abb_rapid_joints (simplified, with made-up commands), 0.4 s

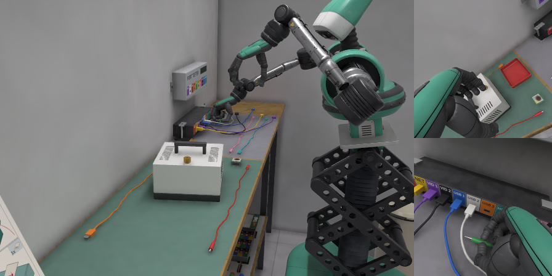R joints 101 63 -111 99 -99 25 -133, 584 -198 14, -2 46 -89, 100 5 0, 0, tips 18 36 106, 19 54 108, 6 44 69, -9 40 61, -21 40 55. L joints -30 84 85 131 94 -96 36, 373 332 308, 0 0 -100, -100 0 0, 61, tips 15 -9 125, 21 -85 126, 4 -85 125, -12 -86 122, -27 -87 110. Torso joints 193. Base. Camera 169 1622 538, 24 -92 -30, -97 -26 1
T_ROB_R: MoveAbsJ [100.8,62.8,-110.6,99.5,-98.9,24.9,-132.5], v10, fine, tool0;
T_ROB_R: g_MoveTo 0.0;
T_ROB_R: Set_thumb [17.7,35.8,106.0];
T_ROB_R: Set_index [18.9,54.2,107.9];
T_ROB_R: Set_middle [6.5,43.6,69.0];
T_ROB_R: Set_ring [-9.5,40.0,61.2];
T_ROB_R: Set_little [-20.9,40.0,55.4];
T_ROB_L: MoveAbsJ [-30.4,84.3,85.3,131.5,93.8,-96.0,36.0], v10, fine, tool0;
T_ROB_L: g_MoveTo 60.6;
T_ROB_L: Set_thumb [15.3,-9.2,124.5];
T_ROB_L: Set_index [20.9,-84.9,125.6];
T_ROB_L: Set_middle [4.1,-84.7,125.3];
T_ROB_L: Set_ring [-12.4,-85.6,121.6];
T_ROB_L: Set_little [-27.0,-87.1,109.5];
Set_torso [192.9];
Set_base [0.0,0.0,0.0];

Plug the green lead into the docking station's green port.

T_ROB_R: MoveAbsJ [101.1,63.1,-110.4,99.7,-98.3,25.4,-133.0], v10, fine, tool0;
T_ROB_R: g_MoveTo 0.3;
T_ROB_R: Set_thumb [17.8,38.6,104.5];
T_ROB_R: Set_index [19.4,50.8,105.9];
T_ROB_R: Set_middle [6.5,43.5,67.1];
T_ROB_R: Set_ring [-10.5,41.0,59.6];
T_ROB_R: Set_little [-20.9,40.9,53.7];
T_ROB_L: g_MoveTo 60.7;
T_ROB_L: Set_thumb [15.4,-8.9,124.5];
T_ROB_L: Set_index [20.9,-84.4,125.6];
T_ROB_L: Set_middle [4.1,-84.4,125.3];
T_ROB_L: Set_ring [-12.4,-85.8,121.6];
Set_base [0.2,0.0,0.0];
